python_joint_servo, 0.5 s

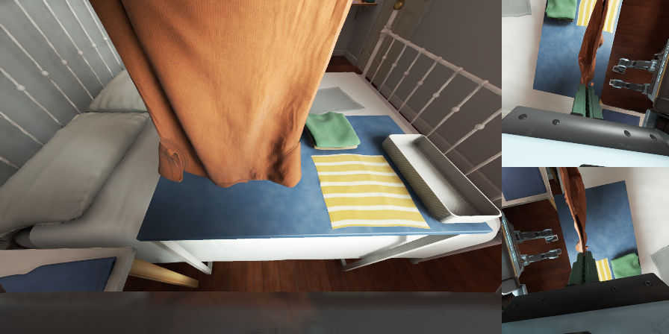R joints 150 26 -60 84 -63 111 -17, 445 -99 1252, 12 34 -93, 99 1 13, 3. L joints 159 35 -73 86 -55 106 -23, 442 144 1253, 12 -34 -93, -99 -1 -12, 3. Torso joints 338. Base. Head 0 52. Camera 212 0 1232, 62 0 -78, 0 -100 0
right.servo_j([2.625, 0.457, -1.046, 1.460, -1.105, 1.936, -0.294])
right.gripper.move(0.003)
left.servo_j([2.771, 0.615, -1.276, 1.493, -0.955, 1.848, -0.407])
left.gripper.move(0.003)
torso.move(0.338)
base.move(0.000, 0.000, 0.000)
head.move(0.000, 0.899)

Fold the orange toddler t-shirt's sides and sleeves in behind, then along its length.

right.servo_j([2.572, 0.549, -0.985, 1.562, -1.013, 1.883, -0.219])
left.servo_j([2.736, 0.662, -1.234, 1.581, -0.879, 1.769, -0.325])
left.gripper.move(0.004)
